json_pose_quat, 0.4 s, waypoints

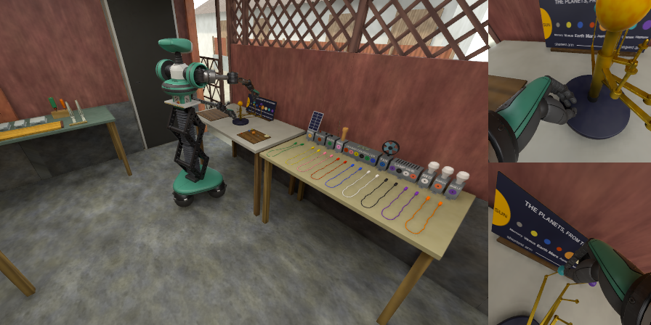R 681 -297 998, 0 1 -100, 95 -30 0, 0, tips 13 41 125, 17 52 125, 6 44 67, -10 41 60, -22 41 54. L 454 -198 840, 14 -52 -84, -97 -26 0, 6, tips 15 -36 124, 24 -57 125, 6 -57 125, -10 -41 66, -22 -39 60. Base. Camera -1255 -1616 1659, 68 51 -53, 60 -80 -1
{"right": {"position": [0.681, -0.297, 0.998], "rotation": [0.003, -0.806, -0.592, -0.001], "gripper": 0.000, "thumb": [0.013, 0.041, 0.125], "index": [0.017, 0.052, 0.125], "middle": [0.006, 0.044, 0.067], "ring": [-0.010, 0.041, 0.060], "little": [-0.022, 0.041, 0.054]}, "left": {"position": [0.454, -0.198, 0.840], "rotation": [0.170, 0.761, -0.586, 0.221], "gripper": 0.006, "thumb": [0.015, -0.036, 0.124], "index": [0.024, -0.057, 0.125], "middle": [0.006, -0.057, 0.125], "ring": [-0.010, -0.041, 0.066], "little": [-0.022, -0.039, 0.060]}, "base": [0.000, 0.000, 0.000]}

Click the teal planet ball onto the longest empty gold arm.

{"right": {"position": [0.672, -0.323, 1.009], "gripper": 0.011, "thumb": [0.015, 0.026, 0.124], "index": [0.014, 0.068, 0.125], "middle": [0.006, 0.044, 0.071], "ring": [-0.010, 0.041, 0.064], "little": [-0.021, 0.039, 0.059]}, "left": {"position": [0.454, -0.196, 0.827], "rotation": [0.172, 0.765, -0.583, 0.212], "gripper": 0.011, "thumb": [0.015, -0.036, 0.125], "index": [0.024, -0.057, 0.126], "middle": [0.006, -0.067, 0.131], "little": [-0.021, -0.039, 0.060]}}
